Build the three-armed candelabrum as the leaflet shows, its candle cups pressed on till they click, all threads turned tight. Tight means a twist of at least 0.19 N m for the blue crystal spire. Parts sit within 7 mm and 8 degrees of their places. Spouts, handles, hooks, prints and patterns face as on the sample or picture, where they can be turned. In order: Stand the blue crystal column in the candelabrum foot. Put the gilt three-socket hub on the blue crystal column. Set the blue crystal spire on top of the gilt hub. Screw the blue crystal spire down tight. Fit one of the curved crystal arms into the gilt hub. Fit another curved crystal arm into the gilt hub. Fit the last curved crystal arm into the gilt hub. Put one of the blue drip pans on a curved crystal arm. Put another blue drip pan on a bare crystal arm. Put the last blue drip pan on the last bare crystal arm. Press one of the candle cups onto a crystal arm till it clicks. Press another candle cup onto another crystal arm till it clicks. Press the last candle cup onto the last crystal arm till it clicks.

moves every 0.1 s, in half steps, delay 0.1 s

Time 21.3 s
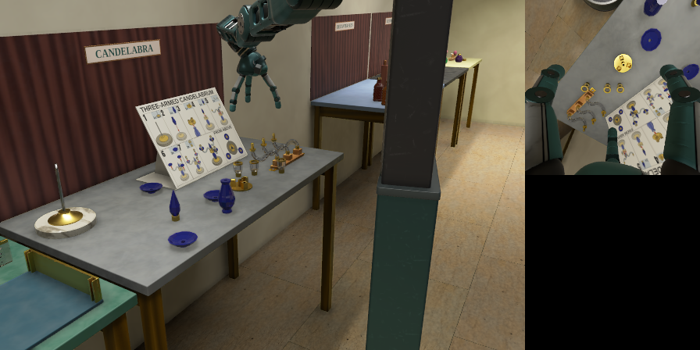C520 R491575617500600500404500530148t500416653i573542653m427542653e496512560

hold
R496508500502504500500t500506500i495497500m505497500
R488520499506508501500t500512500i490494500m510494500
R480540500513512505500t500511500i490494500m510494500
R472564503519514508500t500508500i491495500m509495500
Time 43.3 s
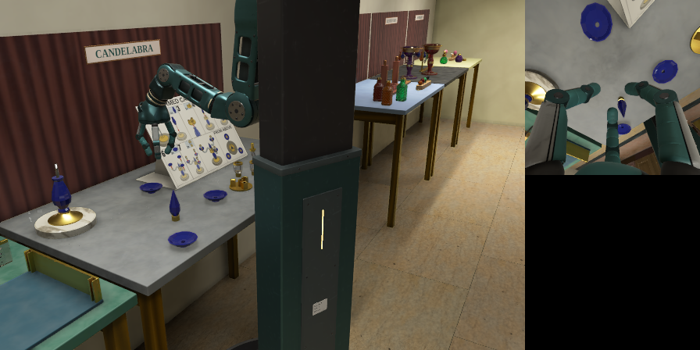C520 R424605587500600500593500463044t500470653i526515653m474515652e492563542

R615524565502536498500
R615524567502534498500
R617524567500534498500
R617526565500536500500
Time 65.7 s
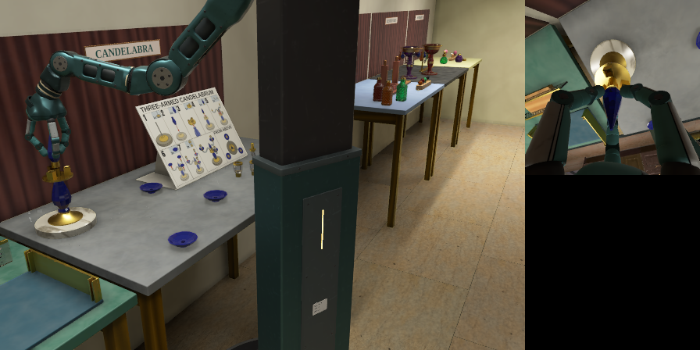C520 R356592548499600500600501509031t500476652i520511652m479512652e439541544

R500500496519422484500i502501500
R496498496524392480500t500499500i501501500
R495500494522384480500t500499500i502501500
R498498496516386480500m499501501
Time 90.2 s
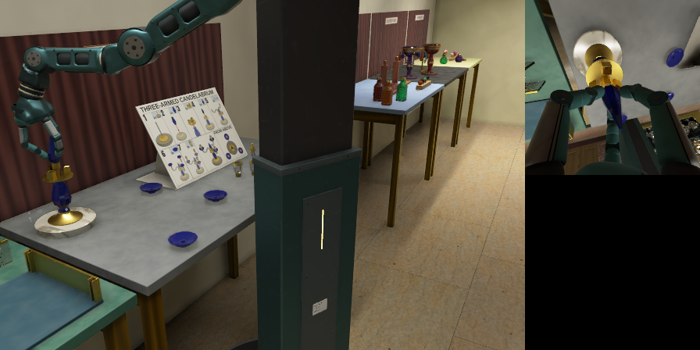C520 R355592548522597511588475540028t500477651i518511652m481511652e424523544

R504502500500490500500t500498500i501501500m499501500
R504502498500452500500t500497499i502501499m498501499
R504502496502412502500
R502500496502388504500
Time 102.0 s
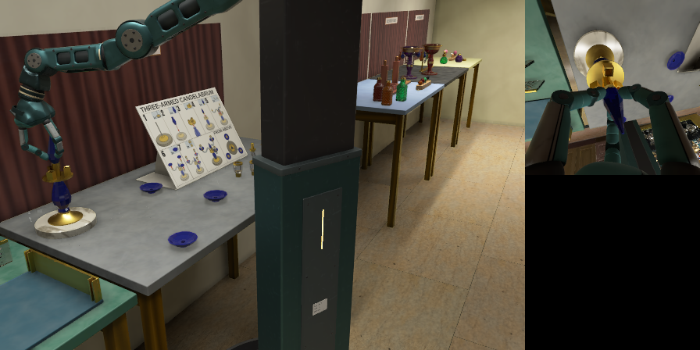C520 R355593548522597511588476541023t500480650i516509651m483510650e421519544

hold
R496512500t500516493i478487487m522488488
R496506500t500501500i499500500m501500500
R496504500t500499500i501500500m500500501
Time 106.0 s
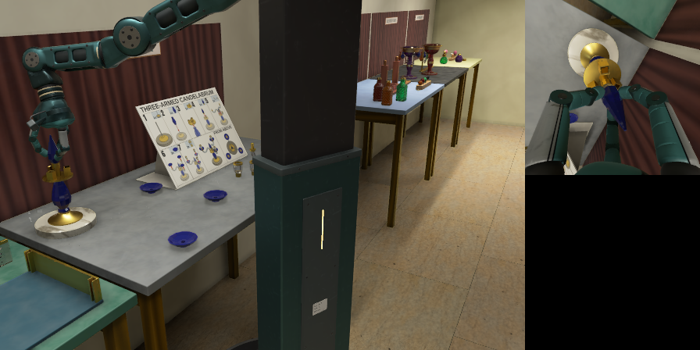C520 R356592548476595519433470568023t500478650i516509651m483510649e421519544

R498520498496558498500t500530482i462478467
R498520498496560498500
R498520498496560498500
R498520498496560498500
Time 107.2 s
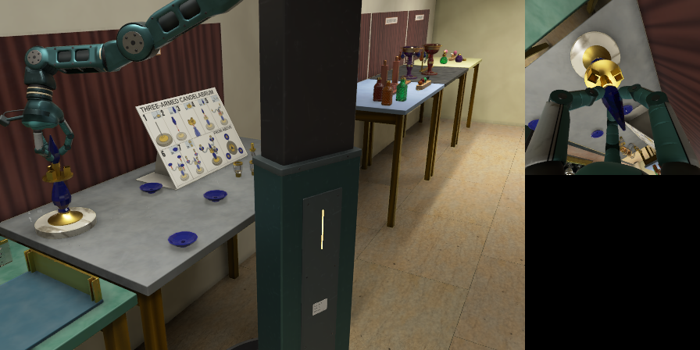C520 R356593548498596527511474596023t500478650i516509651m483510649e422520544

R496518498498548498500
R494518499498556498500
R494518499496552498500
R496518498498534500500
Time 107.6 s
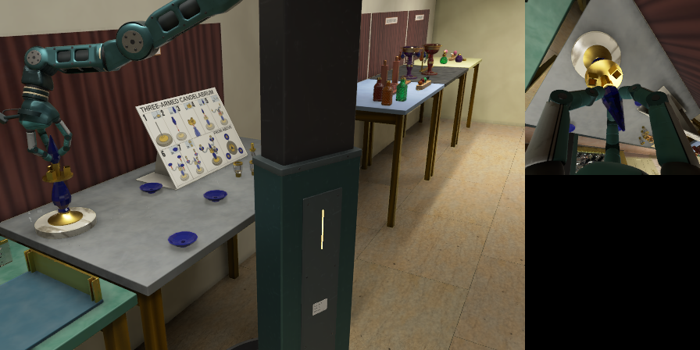C520 R356593548508597524543475587023t500479650i516509651m483510649e422520544

R496518498498514500500
hold
hold
R496518500498512498500
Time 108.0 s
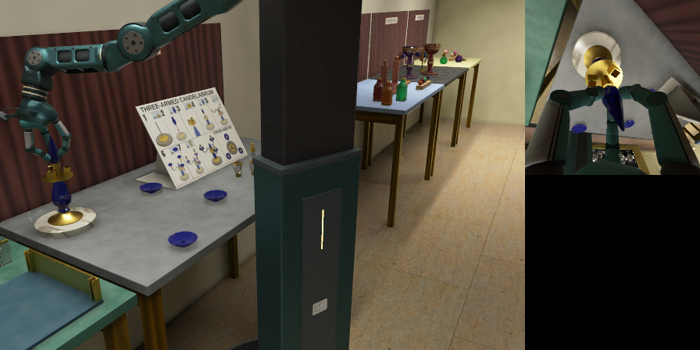C520 R356593548509597523548475584023t500479650i516509651m483510649e422521544

R494518501498524498500
R494518501498540498500
R494518501498552498500
R494518501498558498500
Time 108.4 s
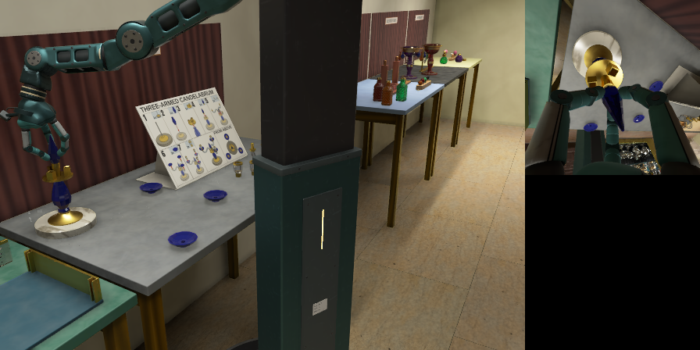C520 R356593548516597519568475569023t500479650i516509651m483510649e422520544

R492518503498558498500
R494518503498548500500
R494518503500536500500
R494518501500520500500
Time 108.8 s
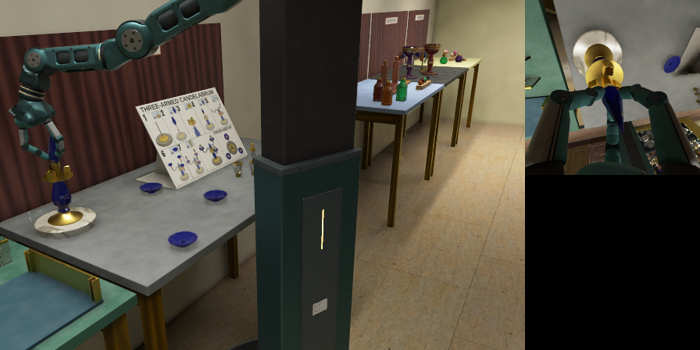C520 R356593548522597512587475543023t500479650i516509651m483510649e422520544

hold
hold
R496508502t500523488i470483478m528484481
R496502502t500508497i488493495m510494496
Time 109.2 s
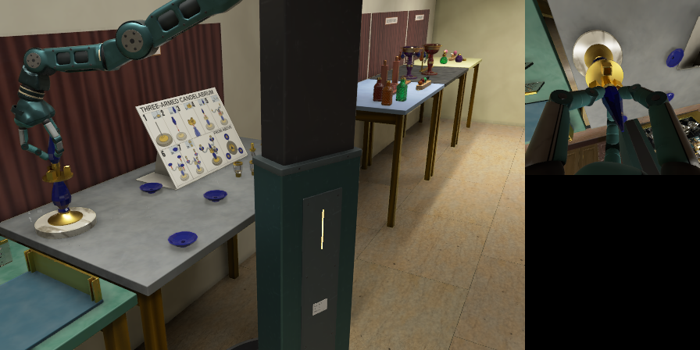C520 R356592548522597512588475540023t500478650i516509651m483510649e422520544

R496500502t500500499i500500501m500500501
Rt500499500i501500500m499500500
Rt500499499i501500499m500500499
R498502502500492500500i500500499m500500499
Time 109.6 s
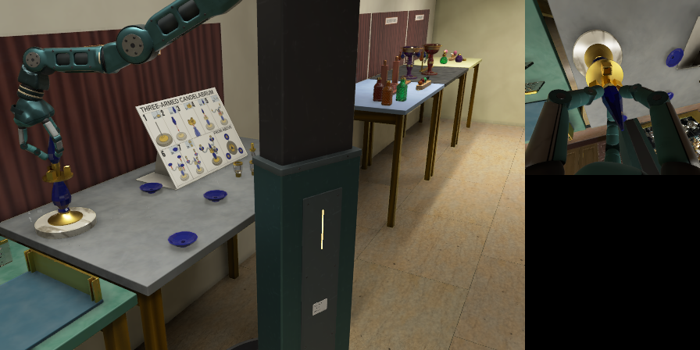C520 R355592548522597511588475540028t500476650i518511652m481511650e423522544

R500500500500456502500
R500500498502418502500
R502500498502398502500m502499499
R502496498502392502500
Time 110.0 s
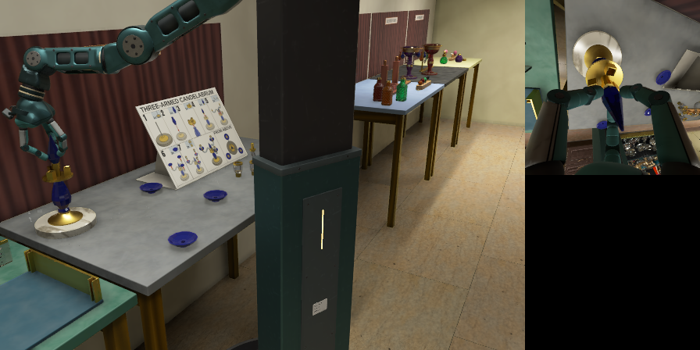C520 R355592548514597521560475575029t500476650i518511651m480512650e423522544

R504496500502390502500
R504496500504390502500m503499499
R504498502504392502500
R504500502504392502500
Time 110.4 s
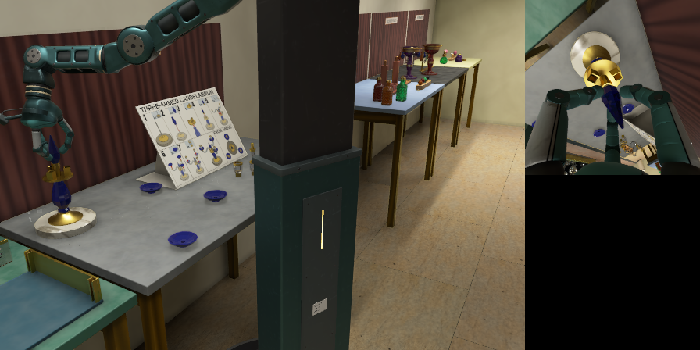C520 R355592548493596527491473596029t500476650i518511651m481511650e423522544

R504500502504392500500
R504500502506392499500m502499500
R504500502506392499500
R504500504506400497500
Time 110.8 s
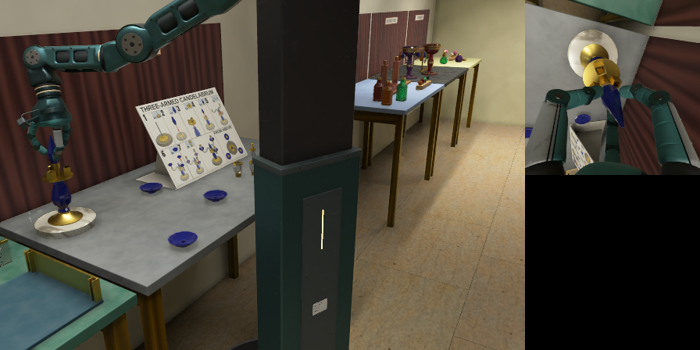C520 R355592548474595517428469562028t500475650i518511651m482510650e423521544

R504500502504434498500t500502501m501500500
hold
Rt500502500
Ri498499499m500500499
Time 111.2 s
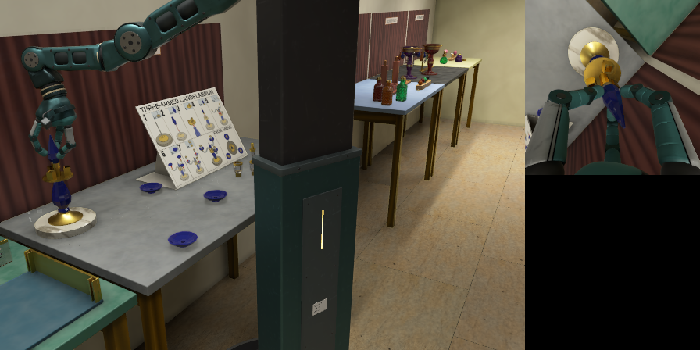C520 R356592548471595511413469538028t500477651i519511652m482510650e422520544

Rt500502500i495497498m501499500
Rt500511496i483490491m513492494
R502502498t500519491i473485483m524486486
Rt500521489i472484481m525486484
Rt500522488i471483479m526485482
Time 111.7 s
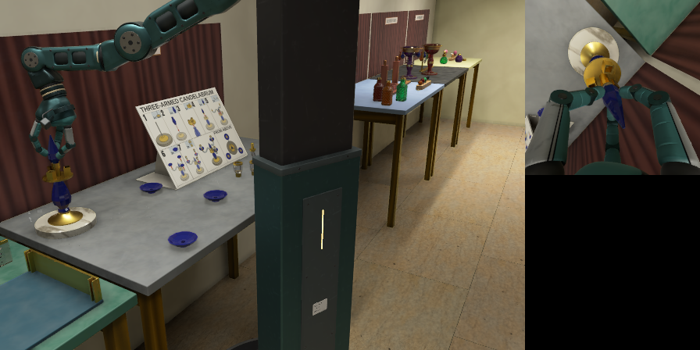C520 R356592548471595511413469538024t500479650i517510651m484509649e422520544

R502502500500502500500t500525487i468482476m529483479
Rt500527484i465480471m533481474
R502502500500502500500t500528483i464479469m534480472
R502504500500504500500
R502510500500510500500
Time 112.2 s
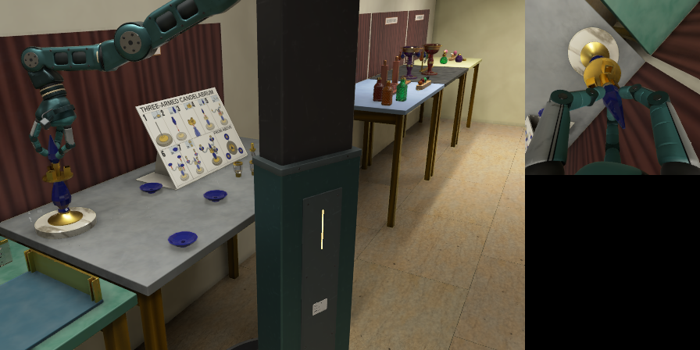C520 R356592548471595511413469539023t500479650i517510651m484509649e422520544

R502514498500516500500
R502520498498526500500
R502524498498536500500
R502524498496546498500
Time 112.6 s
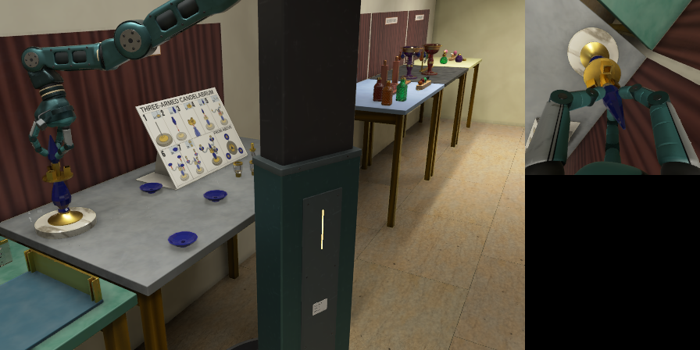C520 R356592548472595515420469551023t500480649i517510650m484509649e421519544

R500524498496554498500
R500524498496558498500
R500524498496560498500
R500524498496560498500
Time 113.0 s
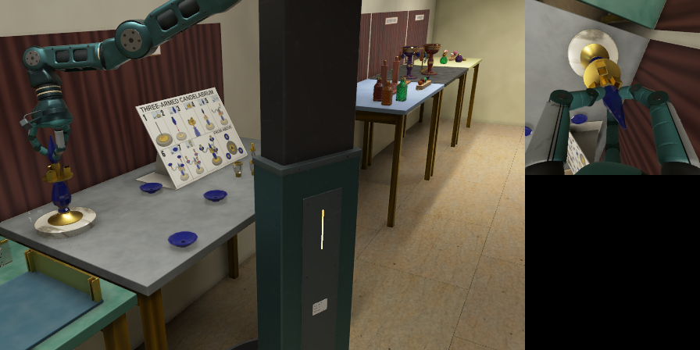C520 R355592548479595522445470578023t500480649i517510650m484509649e422520544

R500524498496558498500
R500524498496558498500
R500524498496560498500
R498524498496560498500i464479470m533481474
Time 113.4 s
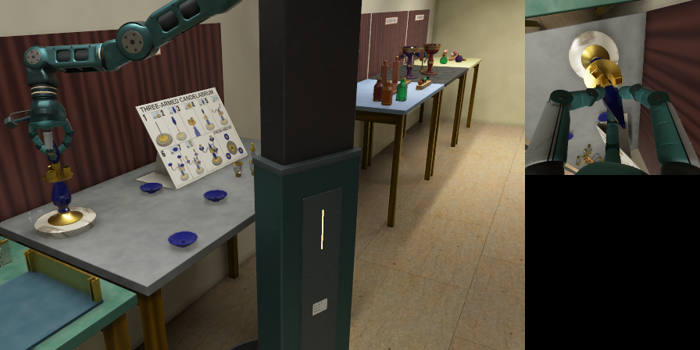C520 R355592548489596527481472594023t500479649i517510650m484509649e422521544

R498524498496560498500
R498524498496560498500
R498524498496560498500
R498524498496558498500
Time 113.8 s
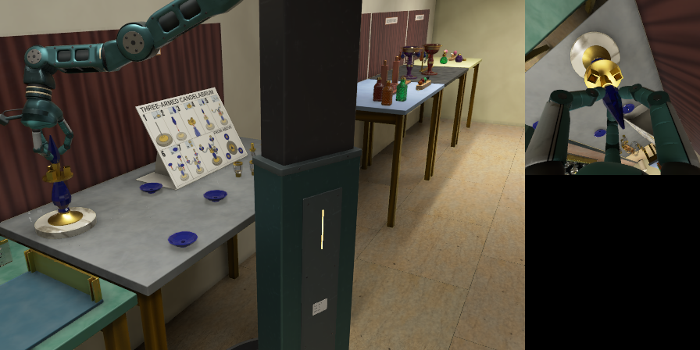C520 R355592548501596527521474594023t500479649i517510650m484509648e422521544

R498524498496552498500
R498524498496534498500
R498524498498514498500
hold
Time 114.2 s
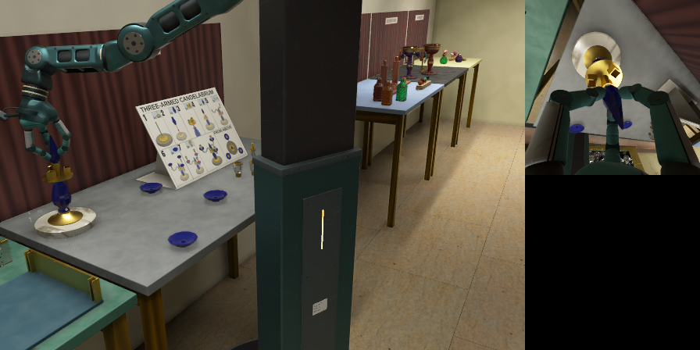C520 R355592548509597523548475584023t500479649i517510650m484509648e422521544

hold
R498524498498512498500
R498524498498526498500
R498524500498542498500
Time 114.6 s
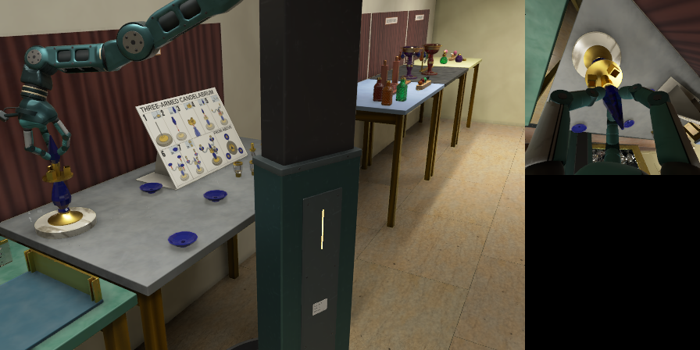C520 R355592548511597523552475582023t500479649i517510650m484509648e422520544

R498524500498552498500
R496524500498558498500
R496524500498558498500
R496524500498548498500
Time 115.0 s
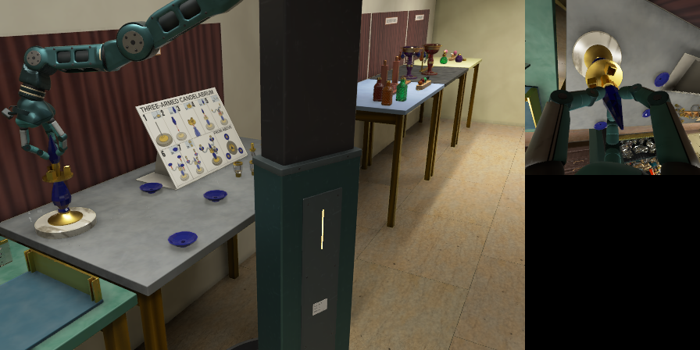C520 R355592548519597517578475558023t500479649i517510650m484509648e422520544

R496524500498536500500
R498524500498520500500
hold
hold
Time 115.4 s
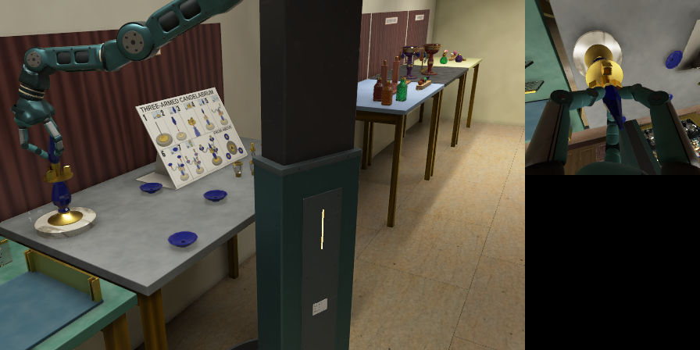C520 R355592548521597512588476541023t500479649i517510650m484509648e422521544

R498512500t500522488i471483480m527485482
R498502500t500508497i489494495m510494496
R498502500t500500499i500500501m500500501
Rt500499500i501500500m499500500
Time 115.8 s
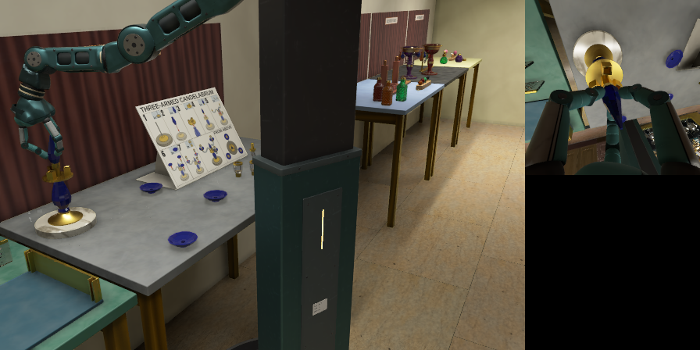C520 R355592548522597511588475541024t500478650i517510650m483510649e423523544

hold
R500502500500494500500
R500502498500458500500t500501499
R502502498502420502500
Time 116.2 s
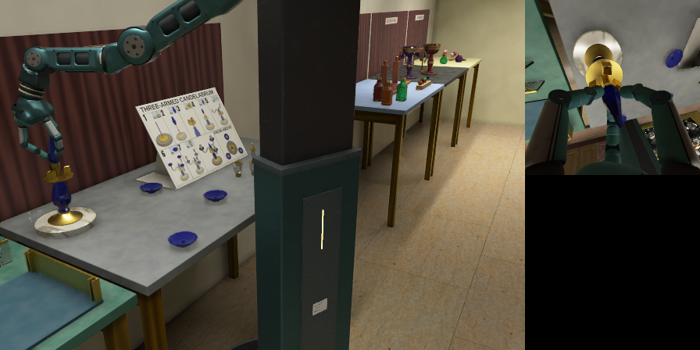C520 R355592548522597512586475545027t500476650i519511651m482510649e423522544

R502502496502398502500
R504500498502392502500
R502498500502390504500i498499499m502499499
R502498500502392504500t500501500
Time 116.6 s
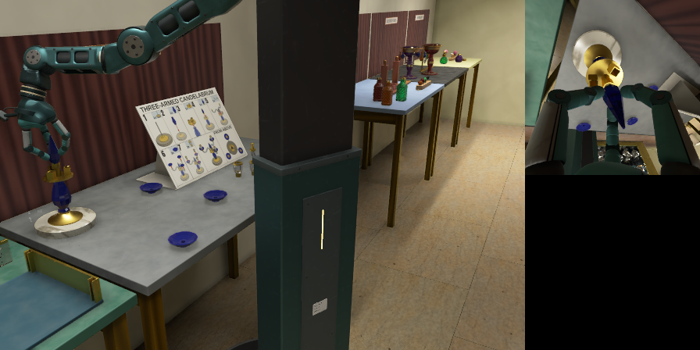C520 R356592548506597525536474590028t500477650i519511651m482510649e424523544

R502500500504392502500
R504500500506392501500i497498499
R502500502506392501500m502499499
R502500502506392499500
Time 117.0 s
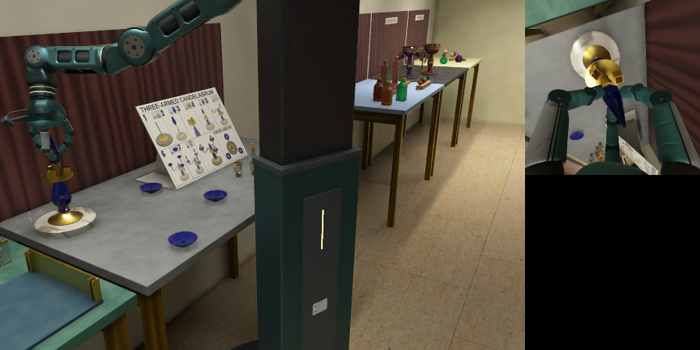C520 R356592548484596525465471589027t500477650i519511651m482511649e424523544

R502500502506392497500
R502500504506398497500m503498499
R502500502504434498500t500502499
R502500498502474500500i497498498
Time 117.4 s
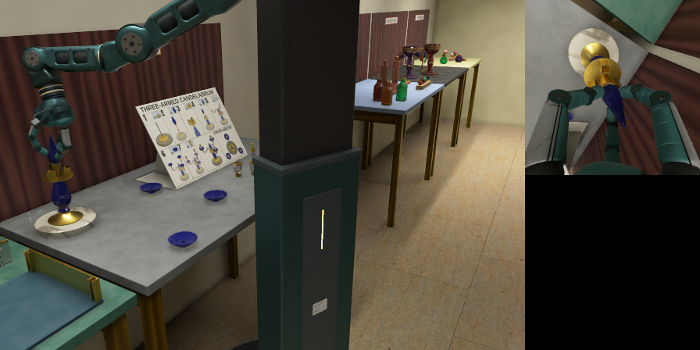C520 R356592548471595512415469542027t500477650i519511651m482510649e422520544

hold
hold
R502502496t500500501i495497499m502499501
R502502496t500513495i480488489m517490492
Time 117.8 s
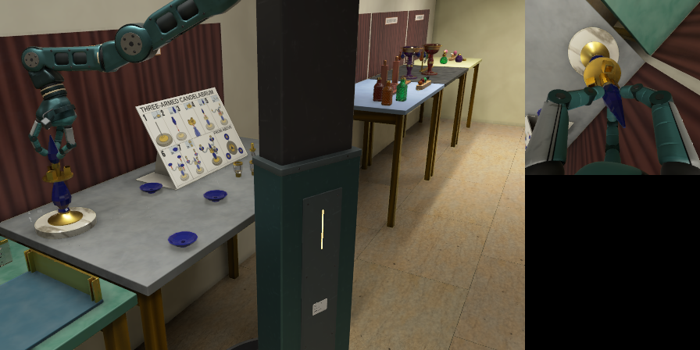C520 R356592548471595511413469538027t500477650i519511650m483510649e422521544

Rt500525487i467481476m530483478
Rt500528483i464479470m534480472
Rm533481473
R504502496500502500500t500527484i465480471
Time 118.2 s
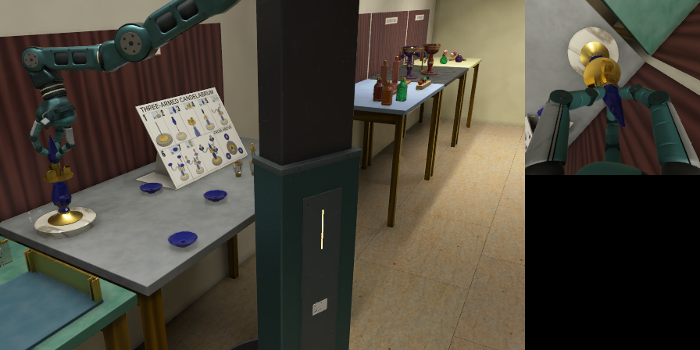C520 R356592548471595511413469538022t500479649i517510650m484509649e422521544

R504504496
R504506496500504500500
R504510496500510500500
R504516496500516500500
